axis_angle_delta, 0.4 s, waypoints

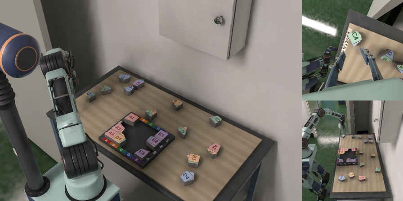R 377 516 908, -5 2 -100, 82 57 -3, 59. Base. Camera -397 -698 2094, 57 50 -65, 64 -77 -3

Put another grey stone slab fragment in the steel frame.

position: -1.0 5.1 0.0; rotation: -0.02 -0.30 0.95 10.7
